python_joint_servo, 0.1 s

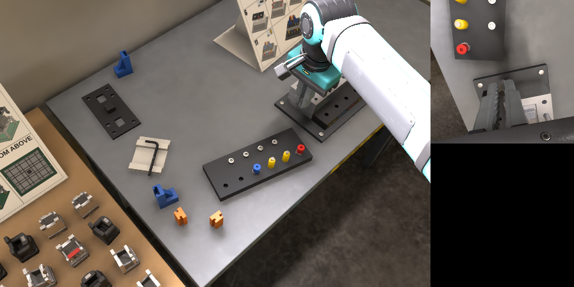R joints 36 6 91 1 83 67, 596 -381 128, 1 1 -100, 98 -21 0, 9. Camera 428 200 823, 32 -44 -84, -81 -59 0
arm.servo_j([0.623, 0.100, 1.594, 0.012, 1.444, 1.162])
arm.gripper.move(0.009)

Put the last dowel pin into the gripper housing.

arm.servo_j([0.717, 0.155, 1.530, 0.005, 1.451, 1.069])
arm.gripper.move(0.000)
